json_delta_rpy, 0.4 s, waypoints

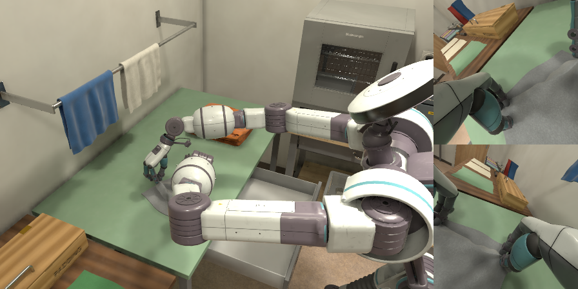R 929 -81 873, 1 2 -100, 45 89 3, 0, tips 22 45 154, 31 65 156, 7 64 154. L 729 7 831, -10 -22 -97, -40 -89 24, 25, tips 21 -34 153, 30 -79 154, 6 -80 154. Base. Camera 170 953 1938, 34 -75 -57, -91 -42 1

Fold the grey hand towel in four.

{"right": {"position": {"x": -0.7, "y": 18.3, "z": -16.8}, "rotation": {"roll": 0.3, "pitch": -0.2, "yaw": -0.4}, "thumb": {"thumb_x": 4.1, "thumb_y": 35.0, "thumb_z": -14.7}, "index": {"index_x": -2.5, "index_y": -23.6, "index_z": -10.5}, "middle": {"middle_x": 0.3, "middle_y": -10.5, "middle_z": -5.3}}, "left": {"position": {"x": 11.9, "y": 22.8, "z": -2.8}, "grip": 0.25, "thumb": {"thumb_x": 0.3, "thumb_y": 0.3, "thumb_z": 0.0}, "index": {"index_x": -0.1, "index_y": -6.0, "index_z": 1.0}, "middle": {"middle_x": 0.0, "middle_y": -3.5, "middle_z": 1.0}}, "base": {"forward": -0.9, "left": -0.9, "turn_left": 0.1}}
